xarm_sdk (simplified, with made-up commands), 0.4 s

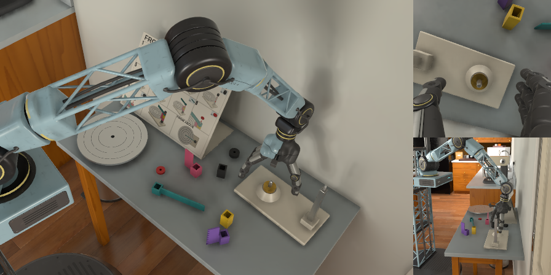R 745 -282 891, -20 -7 -98, -40 91 2, 149, tips 0 -88 176, 30 86 178, 0 84 178, -30 87 178. Base. Camera 16 -740 2026, 45 48 -76, 77 -64 6
arm.set_servo_cartesian([745.0, -281.6, 891.1, 179.0, -12.2, -156.0])
arm.set_gripper_position(831)
arm.move_thumb(0.0, -88.4, 176.0)
arm.move_index(30.3, 86.3, 177.8)
arm.move_middle(0.0, 83.8, 178.3)
arm.move_ring(-30.3, 86.6, 178.2)
base.move(0.0, 0.0, 0.0)

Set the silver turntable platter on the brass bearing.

arm.set_servo_cartesian([712.7, -232.8, 920.5, 183.1, -8.9, -153.9])
arm.set_gripper_position(667)
arm.move_thumb(0.0, -74.3, 176.3)
arm.move_index(30.3, 68.6, 178.0)
arm.move_middle(0.0, 66.2, 178.3)
arm.move_ring(-30.3, 69.3, 178.3)
base.move(-0.2, 0.0, 0.0)
